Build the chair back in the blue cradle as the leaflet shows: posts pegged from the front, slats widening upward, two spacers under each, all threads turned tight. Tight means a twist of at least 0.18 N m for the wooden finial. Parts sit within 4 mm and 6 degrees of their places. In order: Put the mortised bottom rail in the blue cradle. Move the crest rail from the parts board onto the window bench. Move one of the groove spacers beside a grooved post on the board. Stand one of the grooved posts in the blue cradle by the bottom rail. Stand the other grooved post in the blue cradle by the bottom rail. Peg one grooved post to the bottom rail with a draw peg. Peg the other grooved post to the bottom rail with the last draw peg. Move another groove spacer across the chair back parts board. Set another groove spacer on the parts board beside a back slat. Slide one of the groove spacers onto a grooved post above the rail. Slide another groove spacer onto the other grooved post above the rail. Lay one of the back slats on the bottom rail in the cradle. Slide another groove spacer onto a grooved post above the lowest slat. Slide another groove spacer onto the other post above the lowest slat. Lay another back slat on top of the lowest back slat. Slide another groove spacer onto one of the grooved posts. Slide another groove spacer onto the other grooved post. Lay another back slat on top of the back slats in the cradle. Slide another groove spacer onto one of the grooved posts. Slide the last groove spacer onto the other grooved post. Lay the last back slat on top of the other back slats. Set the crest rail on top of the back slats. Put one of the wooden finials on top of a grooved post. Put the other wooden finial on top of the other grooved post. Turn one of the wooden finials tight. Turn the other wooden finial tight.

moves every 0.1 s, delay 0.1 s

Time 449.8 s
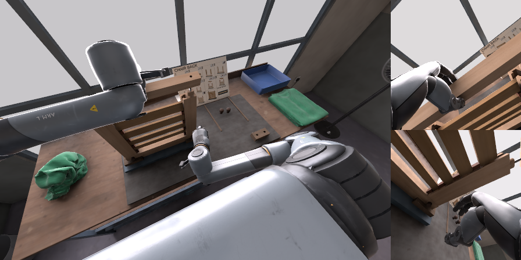C555 R509642333531587538476468592057t517510624i527584625m506584625r487541566e590596298 L453574342492598520539522410032t517479624i526430625m506430624r485430621e390551263 E476555

L500506503
L500504500
L500504499
L499504499
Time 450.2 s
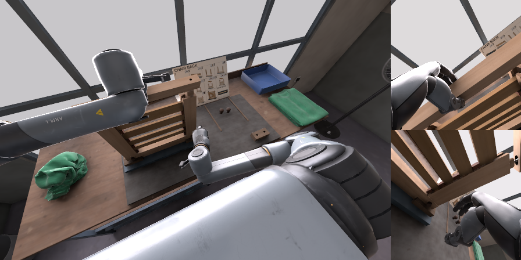C555 R509642333531587538476468592057t517510624i527584625m506584625r487541566e589596298 L453578343492598520539522410032t517479624i526430625m506430624r485430621e390553262 E476555

L499503501495500497500
L499503502488500495500
L500500502486500494500e504494506
L500498501488500494500
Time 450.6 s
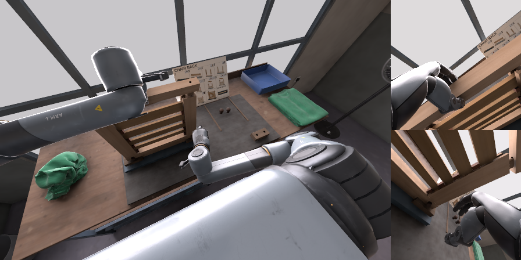C555 R509642333531587538476468592057t517510624i527584625m506584625r487541566e589596299 L452580343496599512539513409032t517479624i526430625m506430624r485430621e390553263 E476555

L500497500493500496500
hold
hold
Lt502467489
